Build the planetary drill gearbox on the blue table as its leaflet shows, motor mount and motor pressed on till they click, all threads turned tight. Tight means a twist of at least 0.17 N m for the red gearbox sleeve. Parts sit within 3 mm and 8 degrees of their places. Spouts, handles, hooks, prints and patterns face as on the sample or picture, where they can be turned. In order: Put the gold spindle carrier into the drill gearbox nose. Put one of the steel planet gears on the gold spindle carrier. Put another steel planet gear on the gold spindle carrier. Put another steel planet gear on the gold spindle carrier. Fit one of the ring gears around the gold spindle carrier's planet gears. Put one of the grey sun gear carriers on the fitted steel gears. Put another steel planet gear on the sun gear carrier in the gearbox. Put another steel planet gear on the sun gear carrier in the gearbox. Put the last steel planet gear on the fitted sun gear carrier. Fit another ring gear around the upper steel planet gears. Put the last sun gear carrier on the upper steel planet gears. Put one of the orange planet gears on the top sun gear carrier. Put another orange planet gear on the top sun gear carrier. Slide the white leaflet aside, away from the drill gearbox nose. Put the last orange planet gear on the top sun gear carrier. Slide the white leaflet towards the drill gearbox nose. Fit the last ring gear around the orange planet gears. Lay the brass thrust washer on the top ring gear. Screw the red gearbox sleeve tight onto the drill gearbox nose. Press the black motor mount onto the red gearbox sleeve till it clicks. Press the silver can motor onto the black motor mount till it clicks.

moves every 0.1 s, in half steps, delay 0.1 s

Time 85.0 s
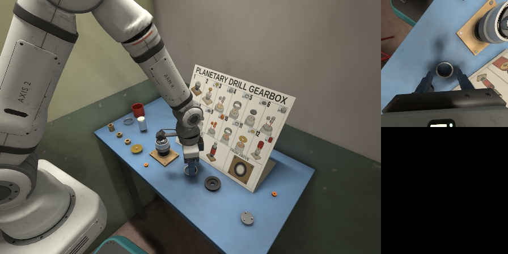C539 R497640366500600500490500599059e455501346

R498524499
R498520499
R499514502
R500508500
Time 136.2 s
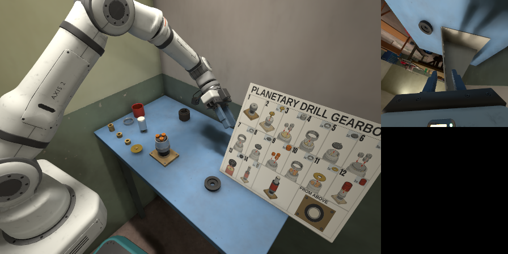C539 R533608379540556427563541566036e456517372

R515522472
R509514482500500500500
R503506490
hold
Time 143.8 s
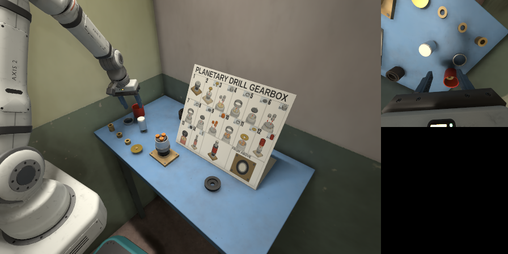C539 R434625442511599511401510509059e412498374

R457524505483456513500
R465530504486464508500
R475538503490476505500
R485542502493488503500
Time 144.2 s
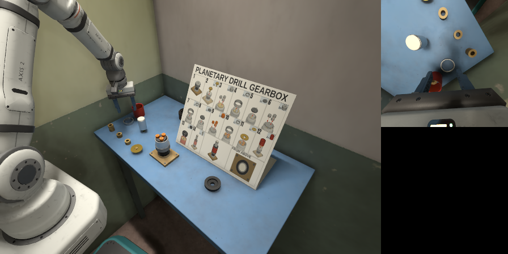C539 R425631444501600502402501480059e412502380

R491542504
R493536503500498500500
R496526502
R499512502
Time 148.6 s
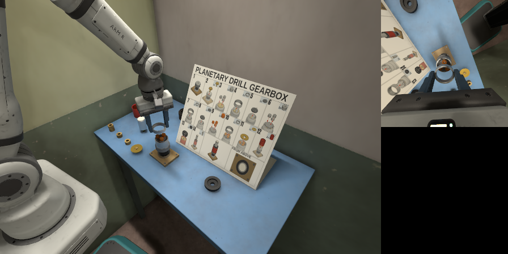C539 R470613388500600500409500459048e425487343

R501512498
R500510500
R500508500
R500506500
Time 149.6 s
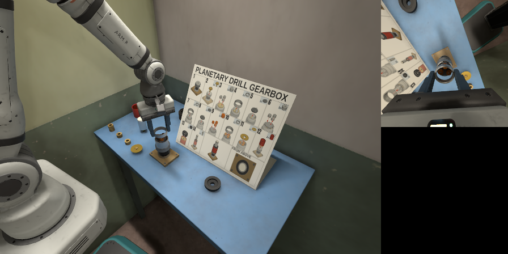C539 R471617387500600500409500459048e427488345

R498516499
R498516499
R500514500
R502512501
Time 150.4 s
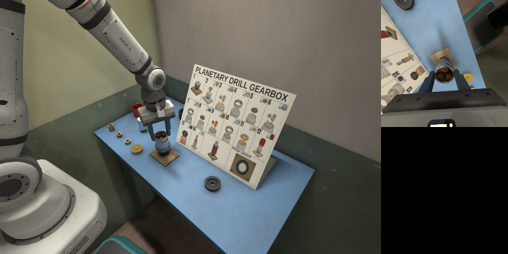C539 R471622387500600500409500459048e430489348

hold
R500500500500500500511
hold
hold
hold
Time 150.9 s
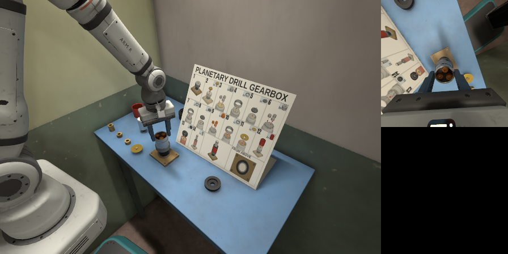C539 R471623387500600500409500459053e430490348

hold
hold
R500492500
R500480500
R495468501
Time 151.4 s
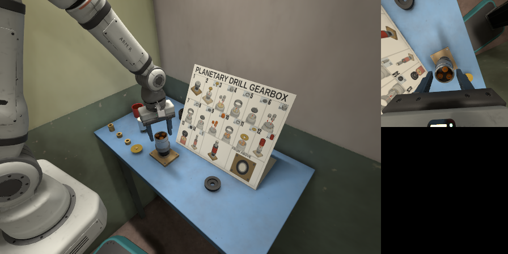C539 R471622387500600500409500459059e430489348

R482460503
R463470511
R440496518
R423524524
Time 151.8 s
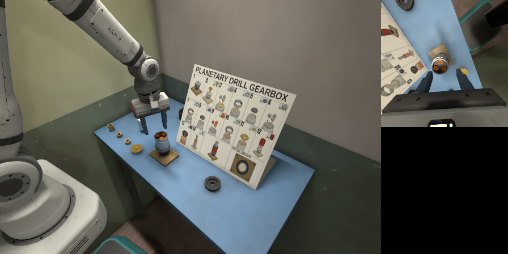C539 R465615389500600500409500459059e424486344

R412542526
R416556524
R429570521
R451574515
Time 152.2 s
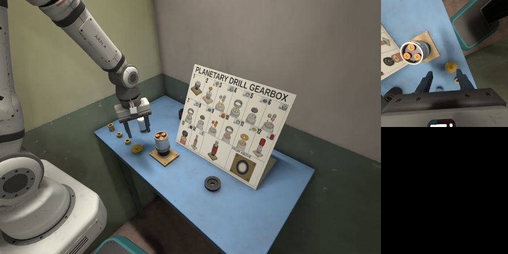C539 R448625394501600500409500459059e420487350

R472570509
R486554503
R495536501
R500518500
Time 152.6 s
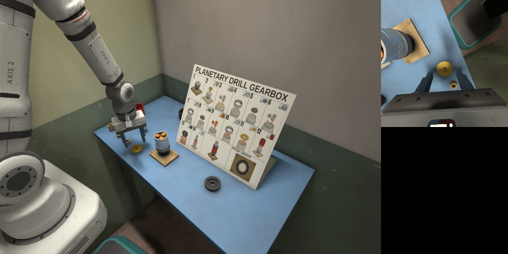C539 R443638396500600500409500459059e424494363

R500506500
hold
hold
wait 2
R500512500
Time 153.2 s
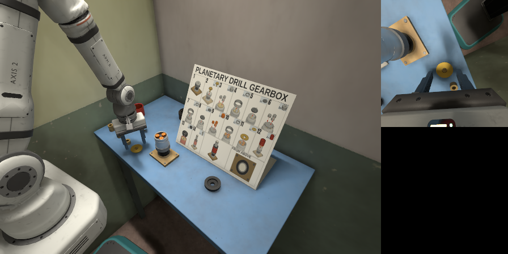C539 R442640396500600500409500459059e425495365

R501522498
R500524500
R500518500
R498510499
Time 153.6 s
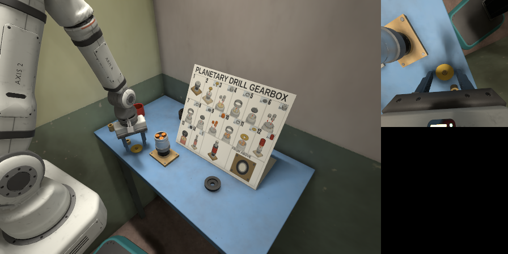C539 R443644396500600500409500459059e426497368

R500504500
hold
R500500500500498500485
hold
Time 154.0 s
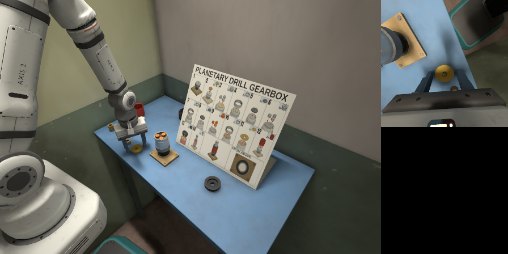C539 R442645396500600500409500459059e427498369

hold
hold
hold
hold
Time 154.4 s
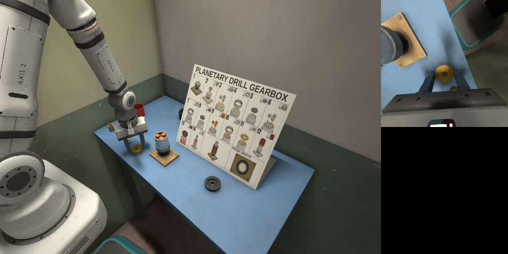C539 R442645396500600500409500458047e427498369

R500498500500500500495
R500488500
R501474498
R504450498500498500500
R511428497500492500500
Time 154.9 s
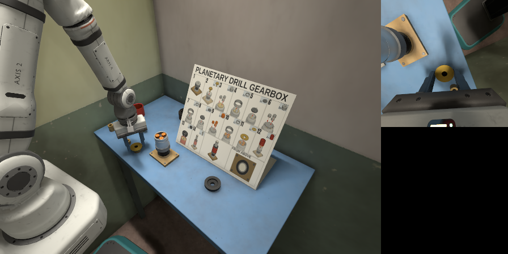C539 R443643396500600500409500458047e426497367

R526414492500484500500
R540412487500476500500
R560422482500472500500
R573438479498472499500
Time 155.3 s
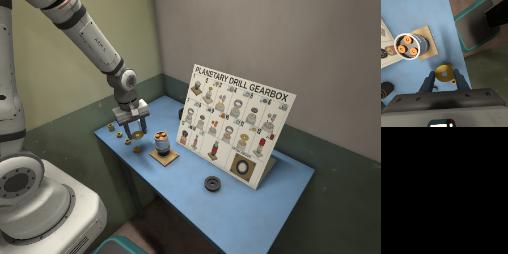C539 R447626395500600501414500448047e421488352

R582456477498472499500
R579472477498472499500
R568482480500472500500
R550492486500474500500
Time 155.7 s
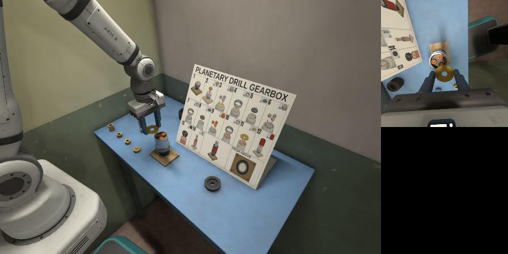C539 R465615389500600500429500430047e423486344

R528502491498478499500
R514512497498484499500
R505514499501492498500
R501512498
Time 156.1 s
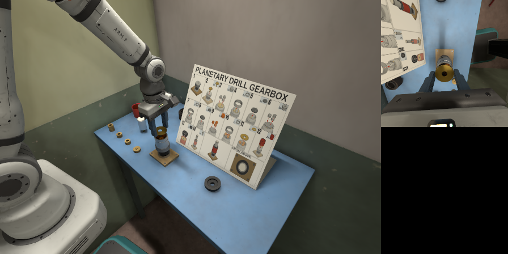C539 R471616388500600500440500420047e426487345

R498510499500500500500
R499508502
hold
hold
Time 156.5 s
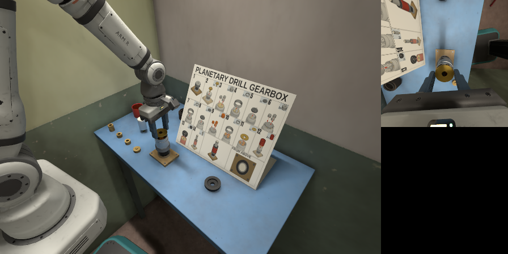C539 R471618388500600500440500420047e427488346

R498500499
hold
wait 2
R498506499
R498510499
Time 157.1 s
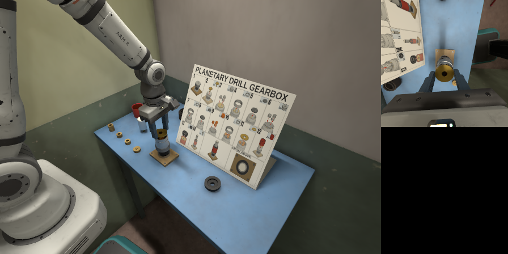C539 R471618388500600500440500420047e428488346

R500510500
R500506500
R500504500
hold
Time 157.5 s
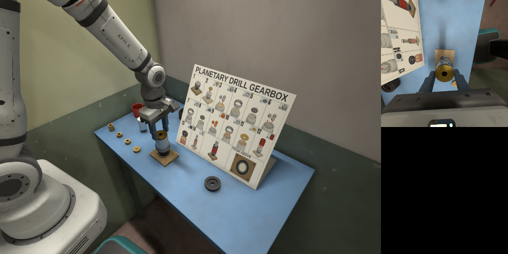C539 R471620387500600500440500420047e429489347

hold
R500500500
hold
hold
R500500500500500500511
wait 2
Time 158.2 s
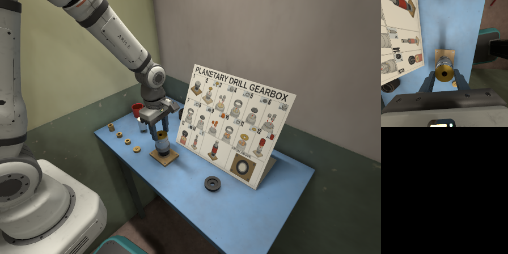C539 R471620387500600500440500420047e429489347

hold
hold
hold
R500492500
R499482502
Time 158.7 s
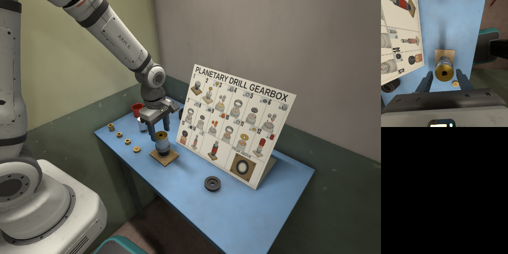C539 R471620387500600500440500420058e429489347

R493478512
R483482532
R470494554500500500508
R459506576
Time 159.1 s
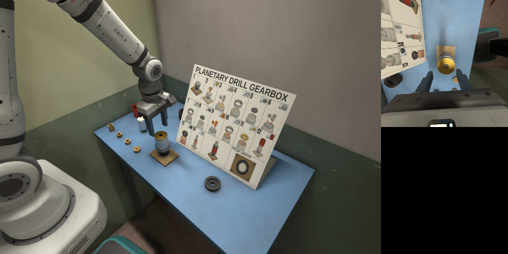C539 R469617390500600500440500420058e426488347

R454512589
R450514596
R450514596
R450514596
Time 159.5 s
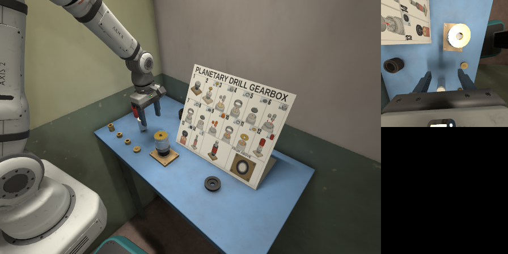C539 R459619411500600499440500420066e425491356

R450514596
R450516596
R450516596
R450514596
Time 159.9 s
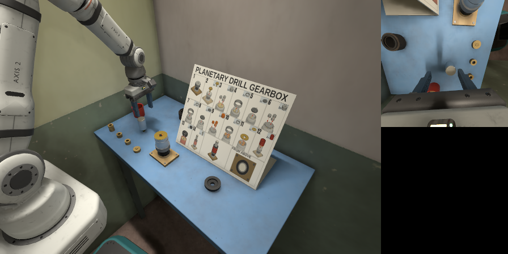C539 R449622429500600499440500420066e422497369

R450514596
R452514592
R458516582
R465518566
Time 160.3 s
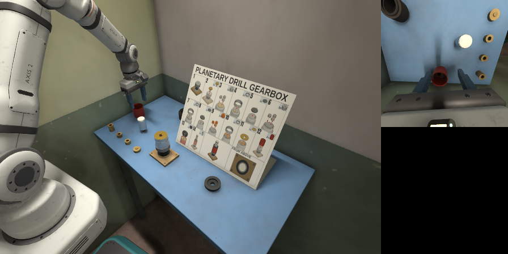C539 R438625451500600499440500420066e418505382

R477520542
R489520519
R497516505
hold
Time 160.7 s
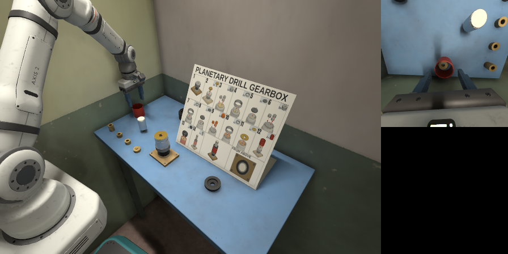C539 R434630459500600500440500420066e416511389

hold
hold
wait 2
R502508501
R502516501
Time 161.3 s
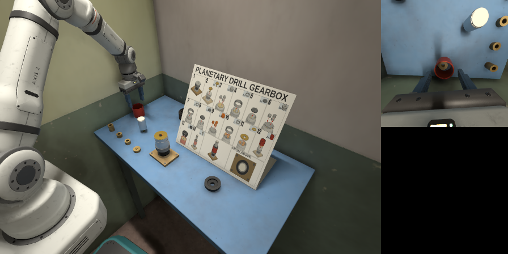C539 R434630459500600500440500420066e416512390

R502526501
R500530500
R500530500
R500526500
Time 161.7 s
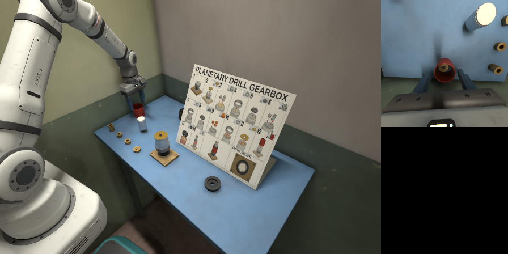C539 R434635459500600500440500420066e417514392

R500520500
R498514499
R500506500
hold
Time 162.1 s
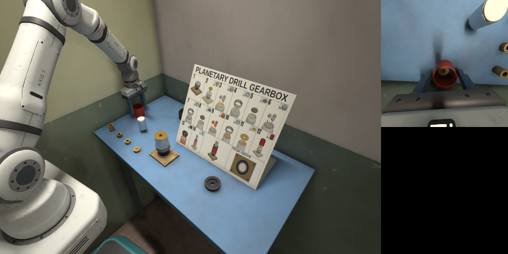C539 R434640459500600500440500420066e417517394

R500500500500500500486
R500500500
hold
hold
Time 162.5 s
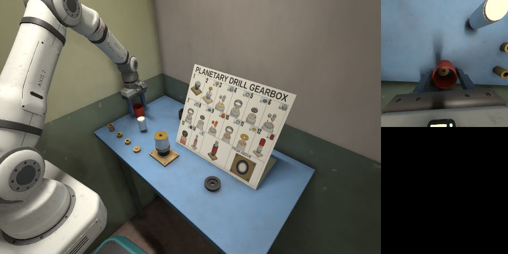C539 R434640459500600500440500420060e417517394

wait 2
R500498500
R500486500500500500496
R500472500
R500446496500496500500
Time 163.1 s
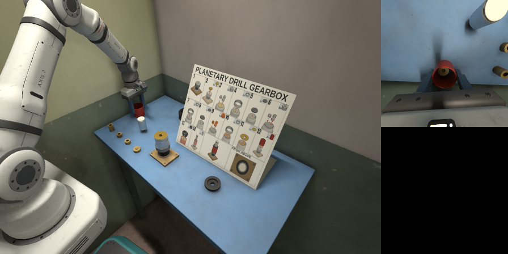C539 R434640459500600500440500420055e417516394

R503428490500492500500
R515430472500482500500
R528444449500472500500
R539460428500466500500
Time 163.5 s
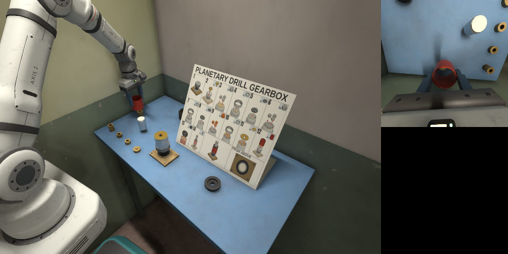C539 R435626457500600500445500416054e417509387

R545468413500466500500
R548474405498466499500
R549476406498464499500
R548476408498464499500
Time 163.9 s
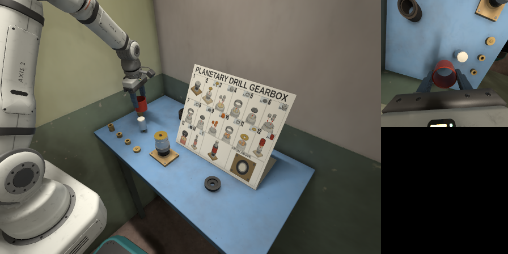C539 R443620442500600501465501406054e419499373

R549476406498466499500
R549476406498466499500
R549476406500464500500
R548476408500464500500
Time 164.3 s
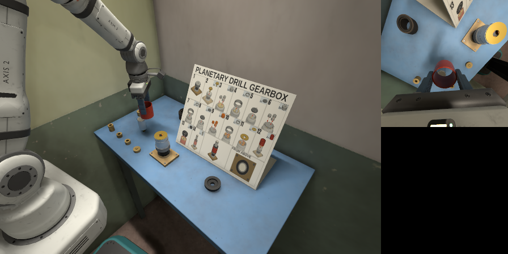C539 R455614420500600500493500400054e422492360

R548474408498466499500
R548476412498466499500
R545478417498464499500
R537482431498464499500
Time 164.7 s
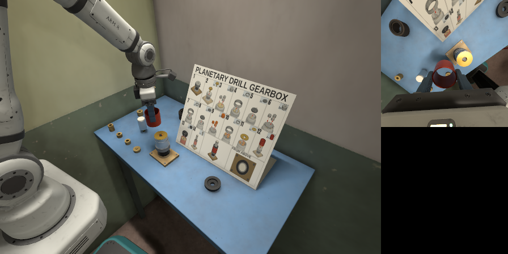C539 R465609400500600501519501402054e422487347

R527488446498466499500
R517500468498472499500
R510510483500480500500
R503514495500490500500
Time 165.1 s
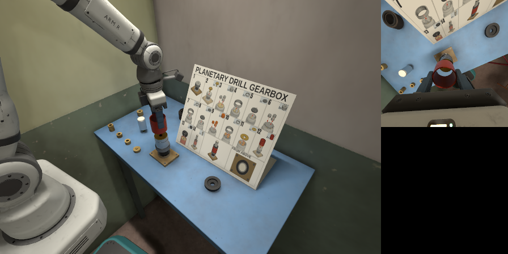C539 R471607388500600500542500409054e421485340

R501512498
R500510500
R500508500
hold
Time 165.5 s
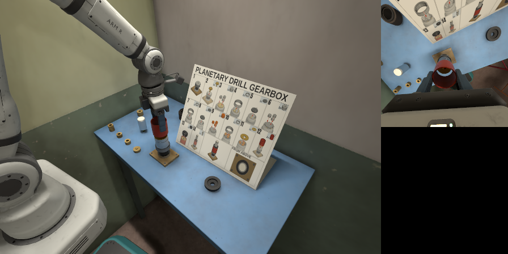C539 R471609387500600500546500411054e423485341

hold
hold
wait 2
R499506502
R497512501
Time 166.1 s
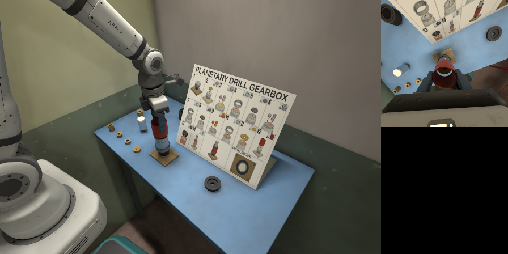C539 R471610387500600500546500411054e423486341

R497522501
R500528500
R500530500
R500528500
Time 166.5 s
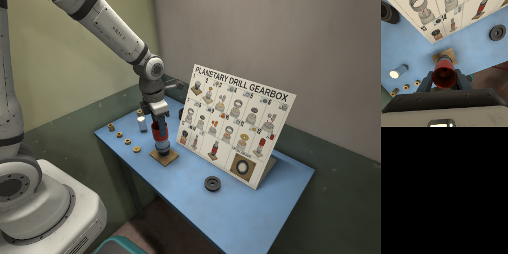C539 R471615388500600500546500411054e425487344

R498526499
R498524499
R500520500
R500518500
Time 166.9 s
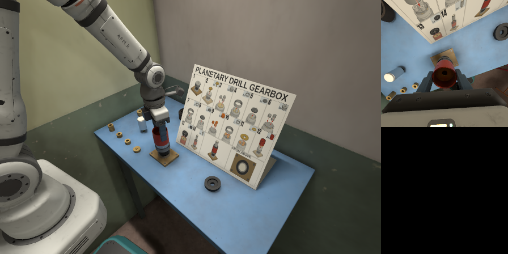C539 R471621388500600500546500411054e428489347

R500514500
R500512500
hold
hold
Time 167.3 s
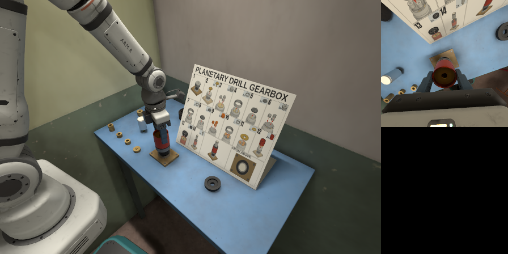C539 R471623387500600500546500411055e430490349

R499504502500524500500
R499504502500552500500
R499504502500580500500
R499504502500600500500
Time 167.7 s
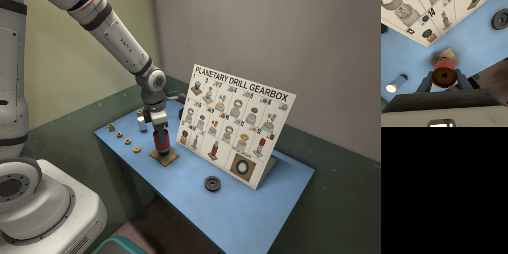C539 R471623387500600500523500403054e430490349

R499504502502610501500
R499504502502612501500
R499504502502614501500
R499504502502614501500
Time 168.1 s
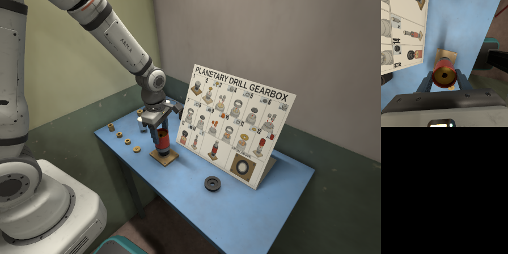C539 R471623387500600500447500415054e430490349

R499504502502612501500
R499504502502612501500
R497504501502612501500
R497504501502614501500
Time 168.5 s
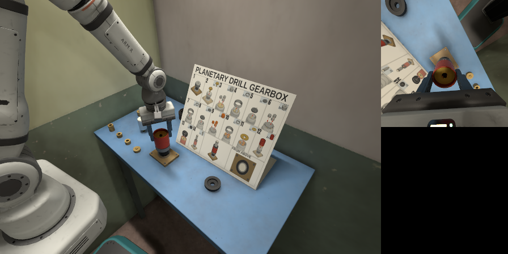C539 R471623388500600499402500481054e431490349

R497504501502614501500
R497504501502612501500
R497504501502612501500
R497504501502614501500
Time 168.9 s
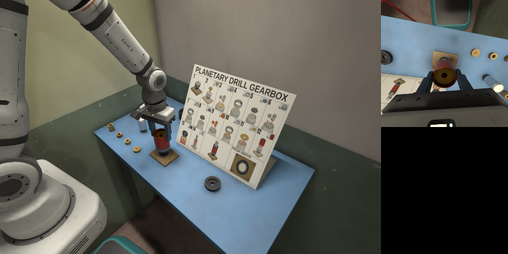C539 R471623388500600500419500558054e431490349

R497504501500614500500
R497504501500612500500
R497504501503612499500
R497504501501614498500
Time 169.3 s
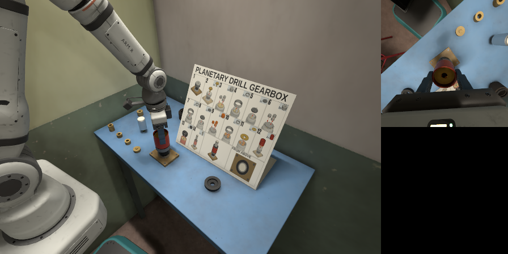C539 R471623387500600500487500599054e431490349

R497504501500614500500
R496504502502612501500
R496504502502612501500
R496504502502612501500
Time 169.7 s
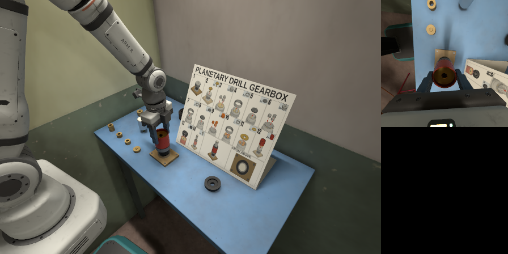C539 R471623387500600499563500577054e431490349

R496504502502612501500
R496504502503612499500
R498504503503614499500
R498504503503610499500
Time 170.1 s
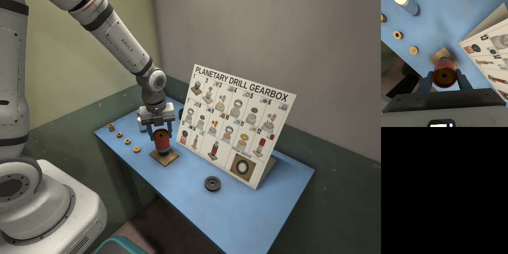C539 R471623387500600499600500507054e431490349

R498504503502592501500
R499504502500570500500
R499504502500540500500
hold
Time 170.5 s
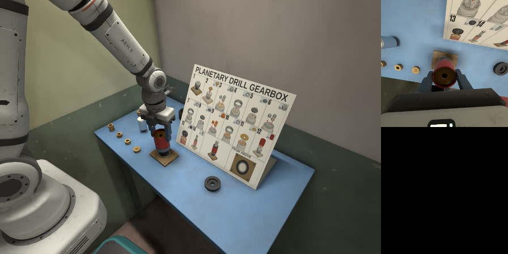C539 R471623387500600500586500450054e431490349

hold
R500500500
hold
hold
